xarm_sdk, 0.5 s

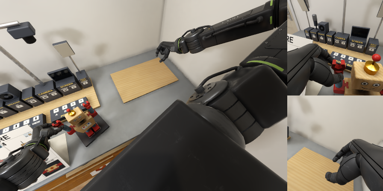R 403 -440 1135, 26 28 -92, 93 -31 17, 17, tips 12 19 104, 12 60 105, 6 37 62, -8 33 55, -18 33 50. L 452 104 1060, 29 -57 -77, -89 -45 0, 7, tips 13 -26 104, 13 -55 105, 5 -37 56, -8 -35 50, -18 -34 45. Base. Head -43 57. Camera 103 -49 1530, 39 -37 -84, -68 -73 0
right.set_servo_cartesian([402.8, -439.7, 1134.8, 169.5, -19.9, 75.2])
right.set_gripper_position(175)
right.move_thumb(12.3, 19.0, 104.1)
right.move_index(12.5, 59.8, 105.3)
right.move_middle(5.6, 36.5, 62.0)
right.move_ring(-8.2, 33.5, 55.3)
right.move_little(-17.8, 32.9, 49.6)
left.set_servo_cartesian([452.4, 104.2, 1060.3, -179.7, -39.8, -63.5])
left.set_gripper_position(78)
left.move_thumb(12.7, -26.0, 104.0)
left.move_index(13.1, -55.5, 105.3)
left.move_middle(5.5, -36.6, 55.8)
left.move_ring(-8.2, -35.1, 49.5)
left.move_little(-18.3, -34.4, 45.0)
base.move(0.0, 0.0, 0.0)
head.move(-43.2, 57.3)

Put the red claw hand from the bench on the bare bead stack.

right.set_gripper_position(176)
right.move_thumb(12.3, 19.0, 104.0)
right.move_index(12.4, 59.2, 105.4)
right.move_middle(5.6, 36.6, 62.2)
right.move_ring(-8.2, 33.7, 54.9)
right.move_little(-17.6, 32.8, 49.6)
left.set_servo_cartesian([452.5, 104.2, 1050.4, -179.8, -39.8, -63.5])
left.set_gripper_position(0)
left.move_thumb(12.6, -30.6, 102.9)
left.move_index(13.7, -50.9, 103.8)
left.move_middle(5.4, -36.7, 56.6)
left.move_ring(-8.3, -35.1, 49.4)
left.move_little(-18.1, -34.5, 45.0)
